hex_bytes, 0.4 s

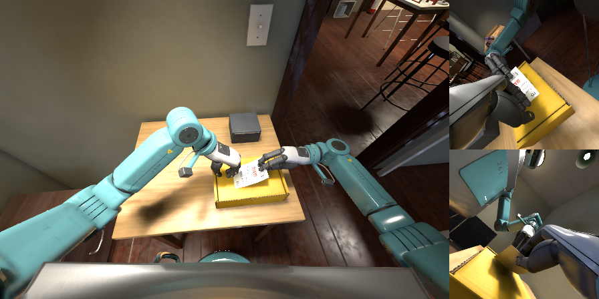R 121 469 264, -81 58 -8, -58 -81 -6, 0, tips 16 42 124, 21 52 125, 5 53 125. L -1 478 248, -10 99 -2, -99 -10 -12, 12, tips 15 -33 125, 21 -61 125, 4 -60 125. Base. Camera 1370, 0 81 58, 100 0 0

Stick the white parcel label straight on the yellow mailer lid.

80273B88B86F80A806FFF8008008008008008008008008008006A68AE800800800E02800800800800800800800800800800800800
